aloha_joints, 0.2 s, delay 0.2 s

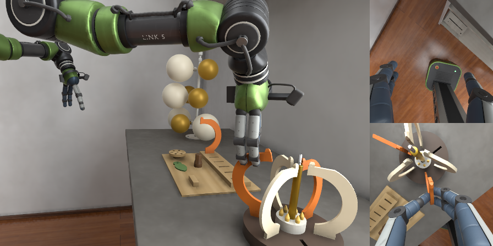R joints 53 12 81 39 -81 98, 427 -576 953, 3 -7 -100, -91 -41 0, 0, tips 0 -9 144, 12 8 146, -12 8 146. L joints 30 -18 110 41 -102 72, 345 281 946, 11 -1 -99, 14 -99 2, 126, tips 0 75 145, 12 -74 147, -12 -74 147. Torso joints 814. Camera 44 -842 1098, 62 76 -19, 78 -63 5
[0.522, -0.307, 1.926, 0.717, -1.780, 1.249, 1.00, 0.000, 0.075, 0.145, 0.012, -0.074, 0.147, -0.012, -0.074, 0.147, 0.931, 0.211, 1.406, 0.676, -1.408, 1.717, 0.00, 0.000, -0.009, 0.144, 0.012, 0.008, 0.146, -0.012, 0.008, 0.146, 0.814]

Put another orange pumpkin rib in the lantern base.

[0.525, -0.309, 1.928, 0.718, -1.782, 1.247, 1.00, 0.000, 0.075, 0.145, 0.012, -0.074, 0.147, -0.012, -0.074, 0.147, 0.869, 0.466, 1.045, 0.582, -1.472, 1.826, 0.00, 0.000, 0.012, 0.133, 0.012, -0.009, 0.138, -0.012, -0.011, 0.137, 0.814]
